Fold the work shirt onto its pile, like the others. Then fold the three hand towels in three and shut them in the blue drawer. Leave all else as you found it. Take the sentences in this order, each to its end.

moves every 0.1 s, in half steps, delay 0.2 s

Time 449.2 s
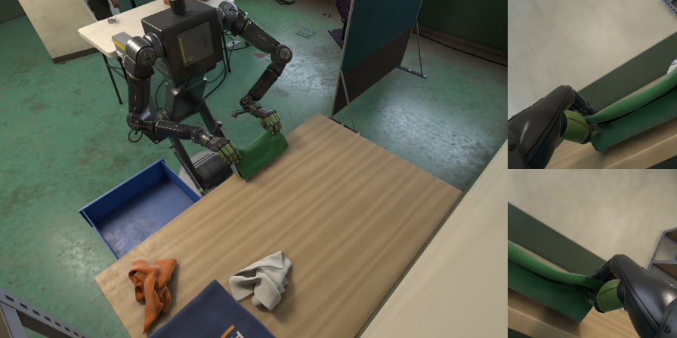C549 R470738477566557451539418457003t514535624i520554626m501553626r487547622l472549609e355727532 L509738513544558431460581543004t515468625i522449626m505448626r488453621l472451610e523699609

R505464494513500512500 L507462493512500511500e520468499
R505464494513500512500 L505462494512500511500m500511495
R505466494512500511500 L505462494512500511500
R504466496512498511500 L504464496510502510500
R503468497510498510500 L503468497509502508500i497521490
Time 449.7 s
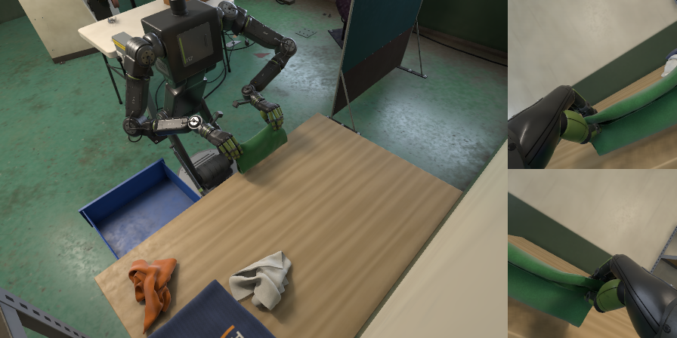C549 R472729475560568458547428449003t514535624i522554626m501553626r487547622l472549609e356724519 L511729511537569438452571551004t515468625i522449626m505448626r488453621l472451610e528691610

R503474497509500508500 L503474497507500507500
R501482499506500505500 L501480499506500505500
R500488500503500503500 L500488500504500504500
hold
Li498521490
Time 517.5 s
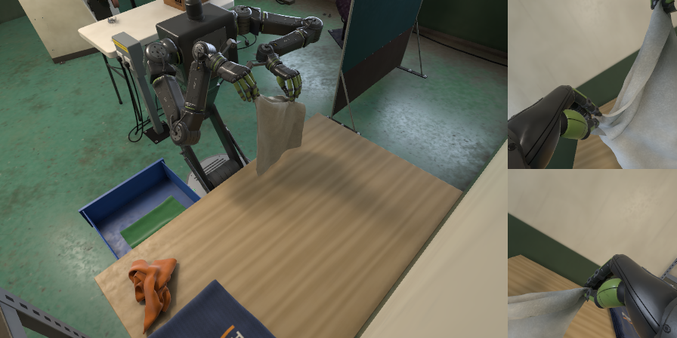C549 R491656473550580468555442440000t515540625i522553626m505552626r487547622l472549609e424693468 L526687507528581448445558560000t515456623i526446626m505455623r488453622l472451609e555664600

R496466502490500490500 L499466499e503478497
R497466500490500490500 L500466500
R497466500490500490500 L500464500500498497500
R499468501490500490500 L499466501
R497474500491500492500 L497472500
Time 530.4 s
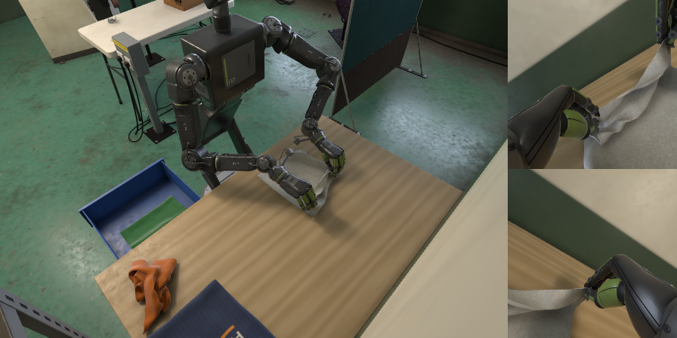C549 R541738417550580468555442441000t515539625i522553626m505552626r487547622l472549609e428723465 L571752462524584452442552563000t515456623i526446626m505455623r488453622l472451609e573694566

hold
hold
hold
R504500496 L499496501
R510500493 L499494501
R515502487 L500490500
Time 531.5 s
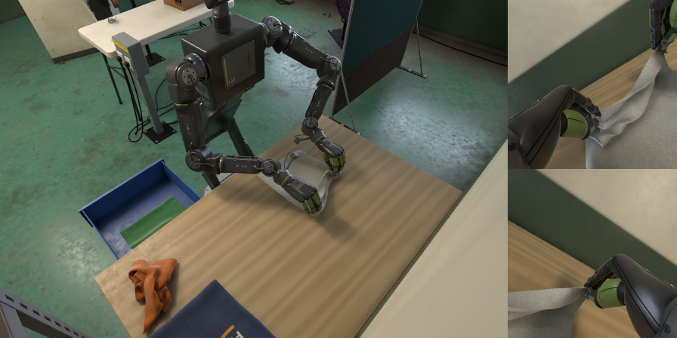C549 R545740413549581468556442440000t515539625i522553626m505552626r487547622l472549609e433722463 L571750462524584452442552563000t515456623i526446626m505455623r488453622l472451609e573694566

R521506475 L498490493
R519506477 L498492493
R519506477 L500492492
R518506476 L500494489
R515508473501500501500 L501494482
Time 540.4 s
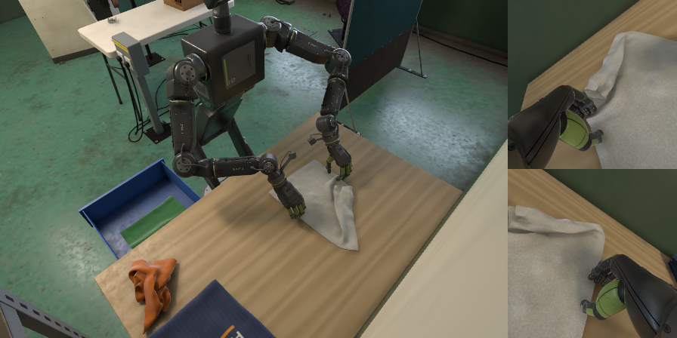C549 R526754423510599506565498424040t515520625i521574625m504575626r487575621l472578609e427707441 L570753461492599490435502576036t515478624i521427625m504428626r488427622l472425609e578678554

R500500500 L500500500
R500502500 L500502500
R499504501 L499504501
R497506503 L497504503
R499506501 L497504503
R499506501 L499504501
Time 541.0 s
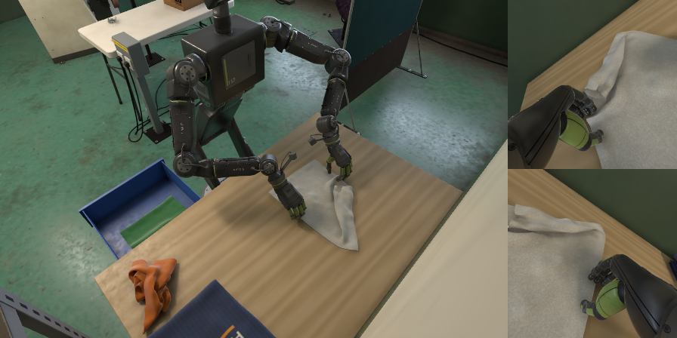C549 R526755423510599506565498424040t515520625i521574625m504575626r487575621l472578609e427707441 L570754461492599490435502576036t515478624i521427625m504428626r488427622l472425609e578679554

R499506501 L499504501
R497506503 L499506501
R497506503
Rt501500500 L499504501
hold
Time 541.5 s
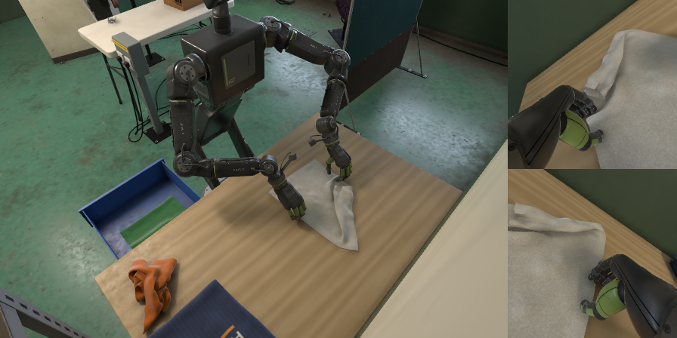C549 R526755423510599506565498424040t515519624i521574625m504575625r487575621l472578609e427707442 L570755461492599490435503576036t515478624i521427625m504428625r488427622l472425609e578680554

hold
Rt500505500i500496500m500495500r500495500l501494500 Lt500496500i500505500m500505500r500505500l500504500
hold
Ri500496500m500495500l500494500 Lt500496500i500505500r500505500l500504500
Rt500505500i500496500m500495500r500496500l500495500 L499506501t500496500i500505500m500504500r500505500l500505500
Rt500505500i500496500m500495500r500496500l500495500 Li500505500m500504500r500505500l500505500
Rt500505500i500496500r500496500l500495500 Lt500496500i500505500m500504500r500505500l501506500
R497508500t500505500i500496500m500496500r500496500l500495500 Lt500496500i500505500m500504501r500505500l501506500
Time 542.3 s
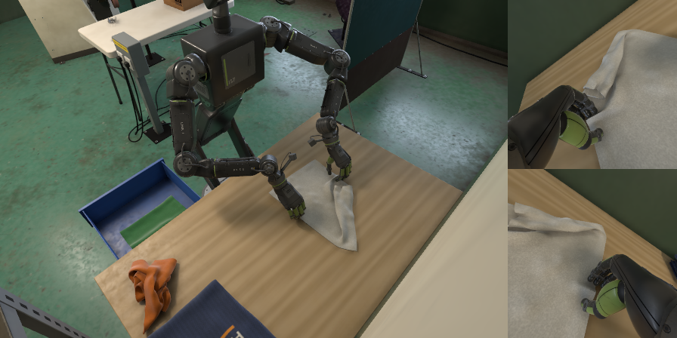C549 R526755423510599506565498424032t515523625i521569625m504569625r487570621l472570609e427707442 L570755460492599490435503576028t515475624i521433625m504433625r488433622l472430609e578680554

Rt500506500i500496500m500496500r500496500l500495500 Lt500495500i500506500m500504501r500505500l500506500
Ri500496500m500496500r500496500l500495500 Lt500495500i500506500m500504501r500505500l500506500
Rt500507499i500496500m500496500r500496500l500495500 Lt500495500i500506500m500505500r500505500l500506500
R497506500t500507499i500496500m500496500r500496500l500495500 Lt500495500i500507499m500505500r500505500l500506500
Rt500507499i500495500m500496500r500496500l500495500 Lt500494500i500508499m500505500r500505500l500506500
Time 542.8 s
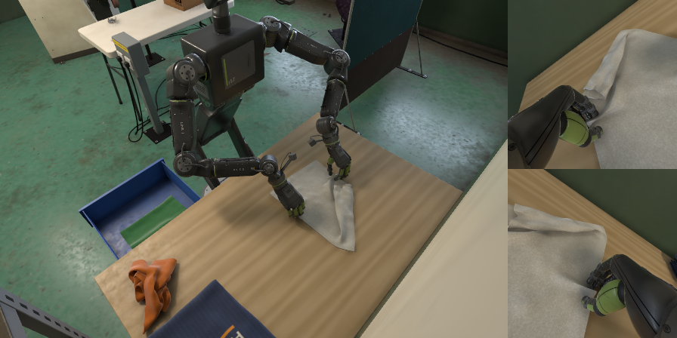C549 R526755423510599506565498424021t515527625i521563625m504563625r487563621l472562609e427707442 L570755460492599490435503576016t515471625i521441626m504440625r488441622l472439610e578680554

Rt500505500i500495500m500496500r500496500l500495500 Lt500493499i500508499m500504500r500505500l500506500
R497506503t500504500i500495500m500496501r500496500l500495500 Lt500498499i500507499m500505500r500505500l500506500
Rt500505500i500495500m500496501r500495500l500495500 L497506506i500508498m500505500r500506500
Rt500506500i500494500m500496500r500495500l501495500 Li500503499m500505500
Rt500506500i500494500m500495500r500495500l501496500 Lm500505500
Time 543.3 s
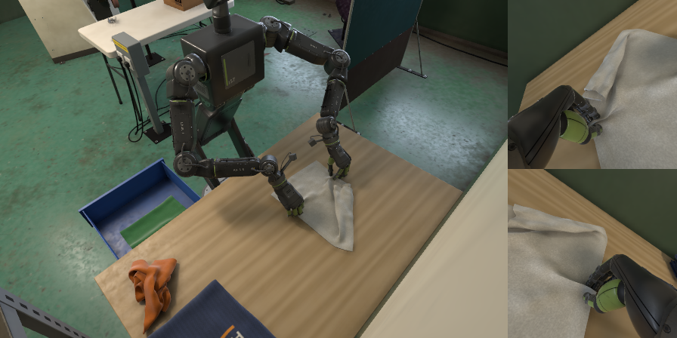C549 R526755423510599506565498424008t515534625i521557626m504557625r487557621l472555609e428707442 L570755460492599490435503576008t516469625i521447627m504445625r488449622l472448610e578680554

Rt500503499i500493499m500495500r500495500 Lm500505500
Ri500493498m500495500r500495500 Lt500484496i499508497m500503498
Rm500494499r500496500 Lt502472490i498515494m501506496
Rt500506499i500497499m500499499 Lt503463484i498520491m501508495
Rt501519495i499491497m500497498 L499506504t503464484
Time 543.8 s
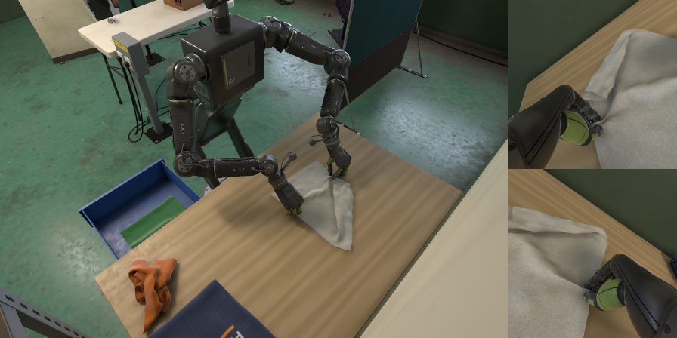C549 R526755423511599506565498424002t515534625i521551626m504552626r487549622l473549609e428707442 L570755460492599490435503576004t516470625i521451625m504451626r488453622l472451610e578680554

Rt503531488i498485493m500494496 Li496518491
Rt504538481i497480490m501491495 Lt503464484i497519490m500510495
Rt504538481i497479490
hold
Lt503465484
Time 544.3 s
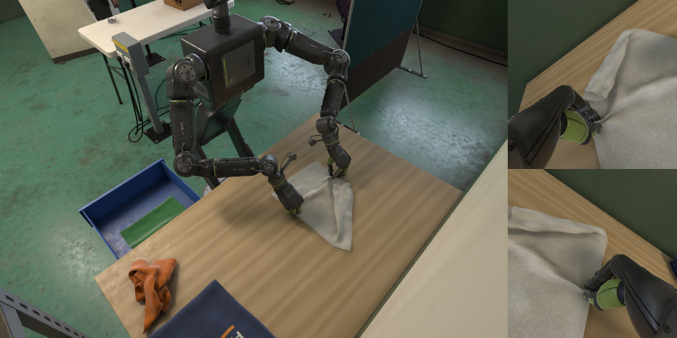C549 R526755423511599506565498424000t515536625i522550626m504549624r487547622l473549609e427707442 L570755460492599490435503576001t516466624i521450626m504450625r488453622l472451610e578680554

hold
Rm499492496
hold
L500504503
hold
L500506503
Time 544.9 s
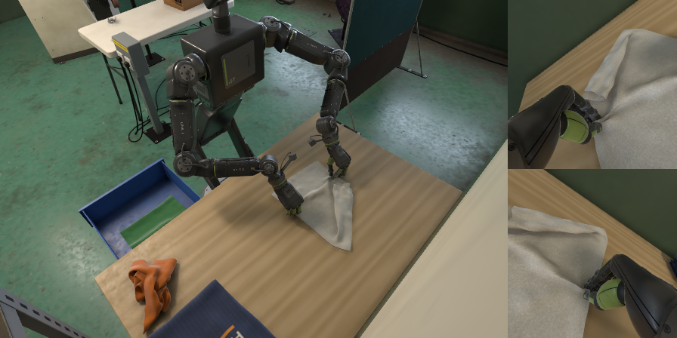C549 R526755423511599506565498424000t515537625i522551626m504549624r487547622l473549609e428707442 L570755460492599490435502576000t517466624i522449626m502451625r488453622l472451610e578680554

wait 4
R496508502
L500504503
hold
hold
hold
R497498500 L500498503
R497488500 L500488503501500499500
R499474501t504536482 L499474501
R499460501499500499500 L499462501
R497454503 L497454503499498499500
R497452503497498497500 L499452504497498497500
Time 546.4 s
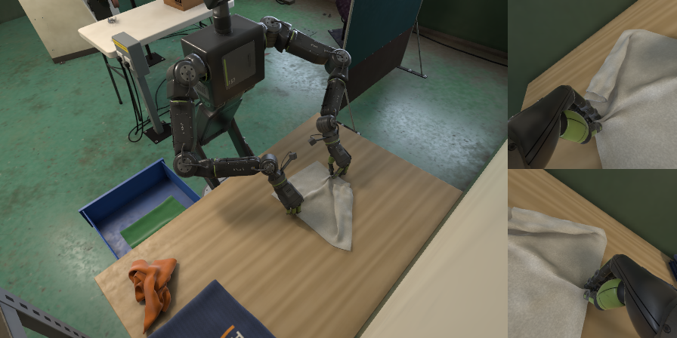C549 R526753423510599506565498424000t515537625i522551626m503549624r487547622l473549609e427707441 L570753460492599491435502576000t517465624i522449626m502451625r488453622l472451610e578678554

R500452503497498497500 L500452503
R501452501497498497500 L500452503497500497500e509474503
R500452500497500497500 L499454504497498497500
R499452501496500496500 L499452504496498496500
R500452503496498496500 L499452504
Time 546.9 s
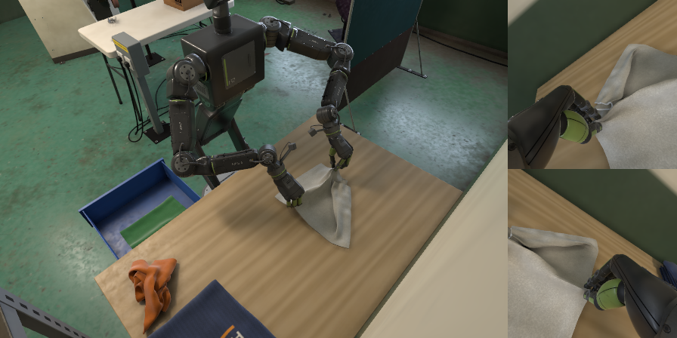C549 R526741423512599504566495425000t515537625i522551626m503549624r487547622l473549609e427704439 L571741461495599489435505575000t517465624i522449626m502451625r488453622l472451610e581673556

R502452504497498497500 L499452504497500497500
R503452503497498497500e507482487 L500452503496500496500
R501452501497500497500e507480487 L500450503496500496500
R501452501496500496500 L500452506497498497500
R500452503496498496500 L499452504497498497500
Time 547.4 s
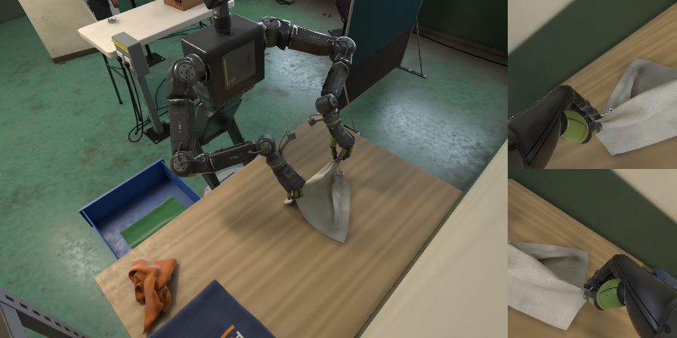C549 R527729423515599501566490426000t515537625i522551626m503549624r487547622l473549609e427700436 L571728461498599485434510575000t517465624i522449626m502451625r488453622l472451610e582668559

R500452503 L497452506497500497500
R499452504497500497500 L499452504496500496500e504476504
R499452504496500496500 L500452506496498496500
R500452503496498496500 L500452506496498496500
R500452503496498496500 L497452506
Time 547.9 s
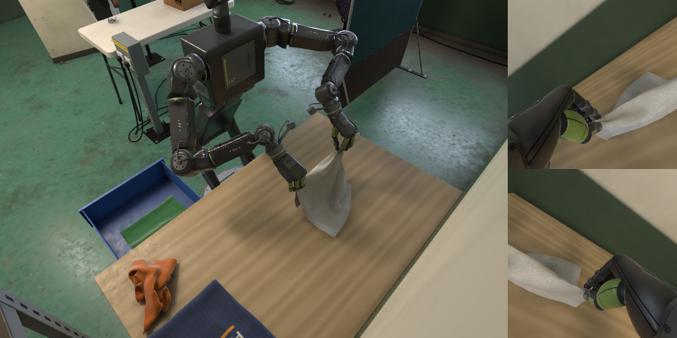C549 R527716423518598498566486426000t515537625i522551626m503549624r487547622l473549609e429697433 L571716462501598482434514574000t517465624i522449626m502451625r488453622l472451610e584662561

R499452504 L496452504497500497500
R499452504497500497500 L497452506496500496500
R500452506496500496500 L500452506496500496500m503510495
R500452506496498496500 L499452507496500496500e502474504
R499452504496498496500e511478488 L497452506496498496500
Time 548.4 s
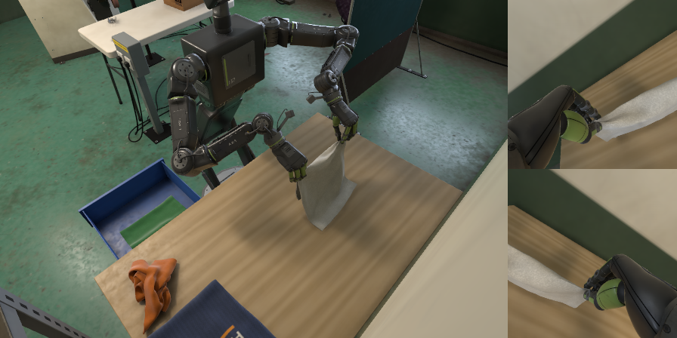C549 R528704423522597494566481427000t515537625i522551626m503549624r487547622l473549609e431693431 L571703463504598478434519572000t517465624i522449626m502451625r488453622l472451610e585657563

R497452506494500497500 L494452506496498496500
R497450506496500496500 L497452506
R499452504497498497500 L499452507497500497500
R499454504496498496500 L497454506496500496500
R497454506 L497454506496500496500
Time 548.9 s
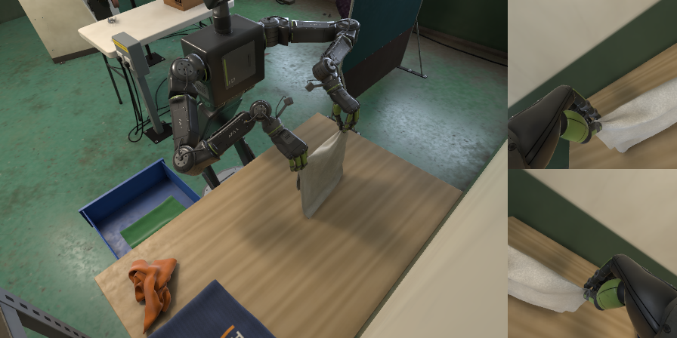C549 R528691424525596490566476429000t515537625i522551626m503549624r487547622l473549609e434688428 L571691464508596475434524571000t517465624i522449626m502451625r488453622l472451610e585651564

R497460506497500497500 L496460507497498497500
R499466504497500497500 L497466506497498497500
R499476504 L499474504497500497500
R497486503499500499500
R499494501 L497494503
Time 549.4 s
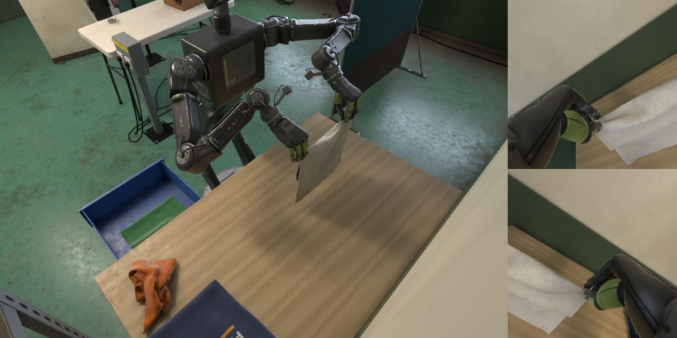C549 R528680425528595488566472430000t515537625i522551626m503549624r487547622l473549609e437684427 L571680465511595472434528569000t517465624i522449626m502451625r488453622l472451610e585647565

hold
hold
hold
hold
hold
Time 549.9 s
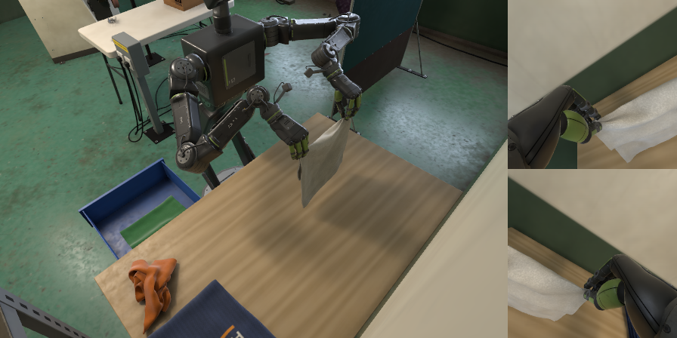C549 R528679425528595487565471430000t515537625i522551626m503549624r487547622l473549609e438683427 L571678466511595471434529569000t517465624i522449626m502451625r488453622l472451610e585647566

R496498502
hold
hold
hold
hold
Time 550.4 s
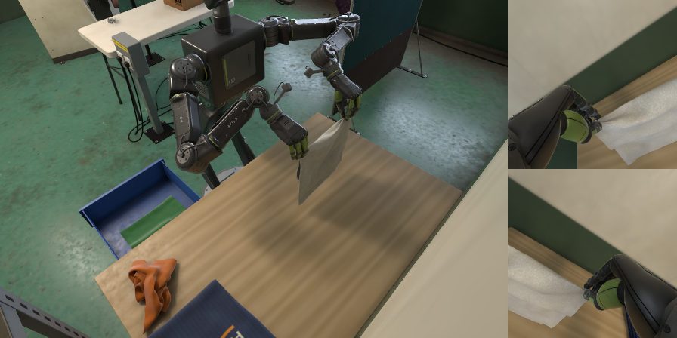C549 R528679425528595487565471430000t515537625i522551626m503549624r487547622l473549609e438683427 L571678466511595471434529569000t517465624i522449626m502451625r488453622l472451610e585647566

L499498501
hold
hold
hold
hold
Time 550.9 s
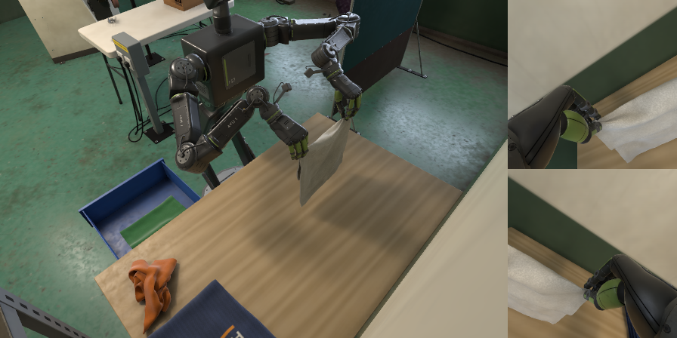C549 R528679425528595487565471430000t515537625i522551626m503549624r487547622l473549609e438683427 L571678466511595471434529569000t517465624i522449626m502451625r488453622l472451610e585647566

hold
hold
hold
hold
hold
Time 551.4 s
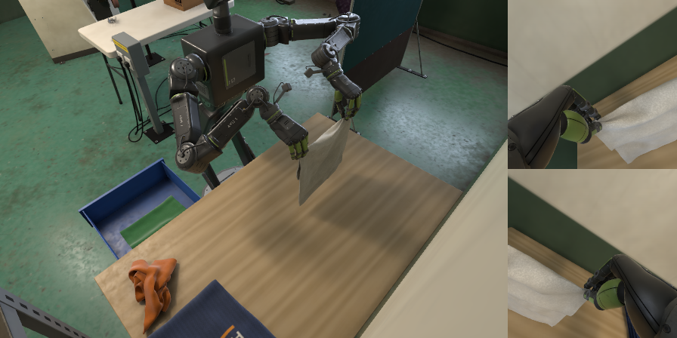C549 R528679425528595487565471430000t515537625i522551626m503549624r487547622l473549609e438683427 L571678466511595471434529569000t517465624i522449626m502451625r488453622l472451610e585647566

hold
hold
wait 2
B496500500
B486500500
B473500499
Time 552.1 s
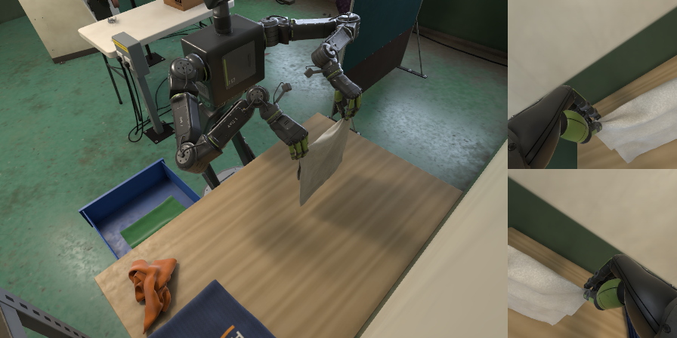C549 R528679425528595487565471430000t515537625i522551626m503549624r487547622l473549609e438683427 L571678466511595471434529569000t517465624i522449626m502451625r488453622l472451610e585647566

R490492510 B460500499
B450500499
B443500499
B438500499
B436500499
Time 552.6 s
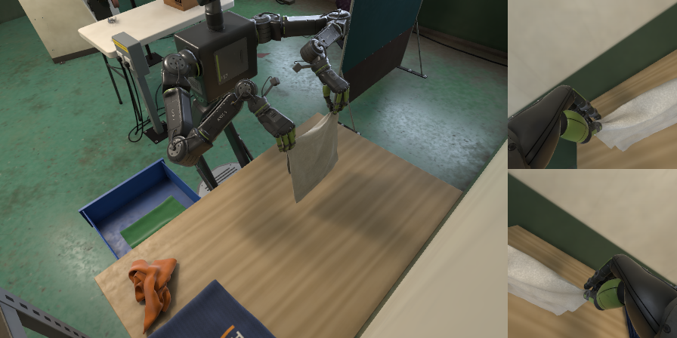C549 R516679437528595487565471430000t515537625i522551626m503549624r487547622l473549609e426683438 L560678477511595471434529570000t517465624i522449626m502451625r488453622l472451610e574646578

B438501499
B442501498
B448500499
B457500499
B468500499
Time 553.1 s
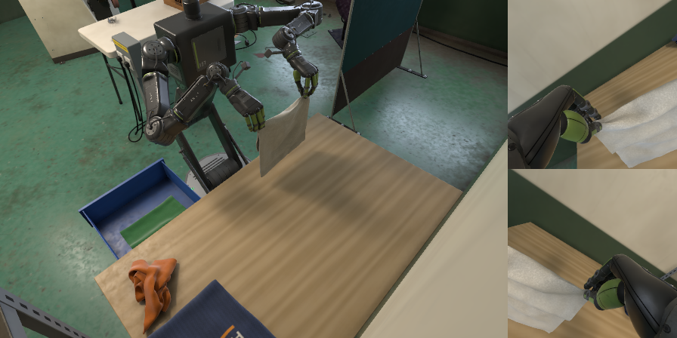C549 R493678461528595487565471430000t515537625i522551626m503549624r487547622l473549609e403683463 L536678501511595471435529570000t517464624i522449626m502451625r488453622l472451610e552647601

B481500499
hold
hold
B500500500
hold
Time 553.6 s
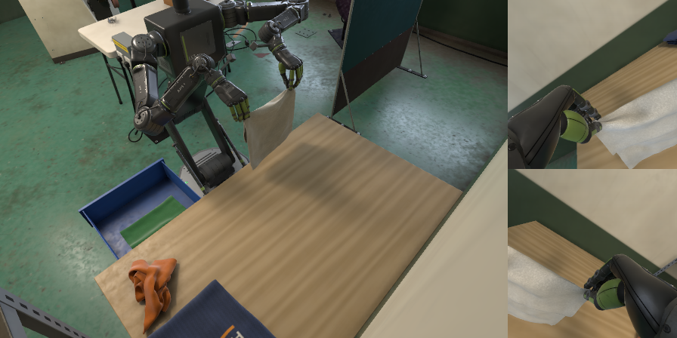C549 R482678473529595487565470430000t515537625i522551626m503549624r487547622l473549609e393683474 L525678512511595471435529570000t517464624i522449626m502451625r488453622l472451610e542647611

hold
hold
hold
hold
hold
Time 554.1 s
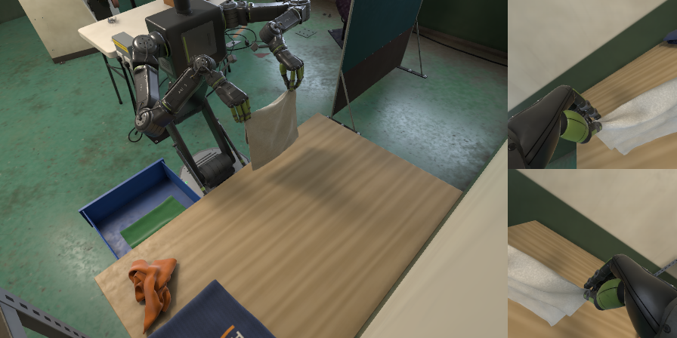C549 R483679472528595487565471430000t515537625i522551626m503549624r487547622l473549609e393683474 L526678512511595471435529570000t517464624i522449626m502451625r488453622l472451610e542647612

hold
hold
hold
hold
hold
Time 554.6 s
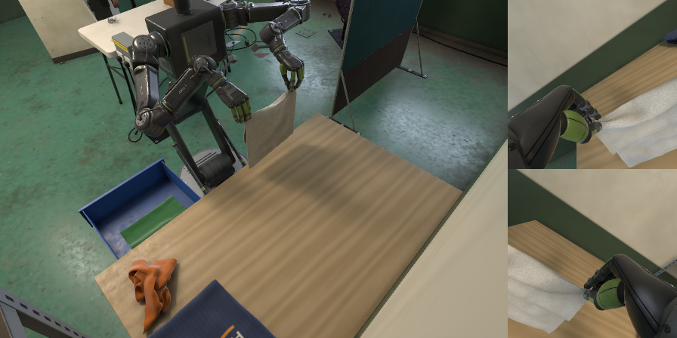C549 R483679472528595487565471430000t515537625i522551626m503549624r487547622l473549609e393683474 L526679512511595471435529570000t517464624i522449626m502451625r488453622l472451610e542647612

hold
hold
hold
hold
hold
